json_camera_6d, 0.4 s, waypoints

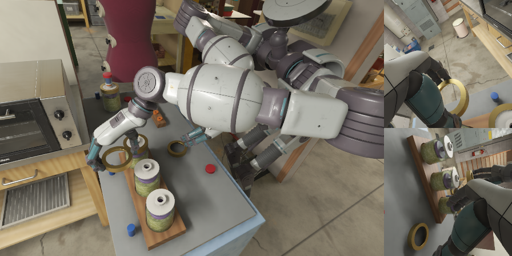R 25 22 750, -52 25 81, -72 39 -58, 103, tips 21 -4 153, 33 120 155, 9 120 155. L -222 85 599, -12 75 65, 81 -30 50, 78, tips 21 -8 153, 34 -107 154, 9 -106 154. Camera 673, 11 -76 -64
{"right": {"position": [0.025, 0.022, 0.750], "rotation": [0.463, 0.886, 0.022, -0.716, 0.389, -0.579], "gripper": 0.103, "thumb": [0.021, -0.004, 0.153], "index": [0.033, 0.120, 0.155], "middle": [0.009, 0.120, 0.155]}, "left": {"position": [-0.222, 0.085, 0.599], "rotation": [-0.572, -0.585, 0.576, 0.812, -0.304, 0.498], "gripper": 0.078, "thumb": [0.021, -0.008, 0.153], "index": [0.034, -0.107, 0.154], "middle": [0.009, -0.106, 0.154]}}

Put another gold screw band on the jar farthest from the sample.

{"right": {"position": [0.024, 0.105, 0.691], "rotation": [0.488, 0.801, 0.347, -0.393, 0.557, -0.732], "gripper": 0.104, "thumb": [0.021, -0.005, 0.153], "index": [0.033, 0.120, 0.155], "middle": [0.009, 0.120, 0.155]}, "left": {"position": [-0.111, 0.149, 0.543], "rotation": [-0.839, -0.418, 0.348, 0.532, -0.503, 0.681], "gripper": 0.064, "thumb": [0.023, -0.035, 0.151], "index": [0.032, -0.093, 0.154], "middle": [0.009, -0.092, 0.152]}}
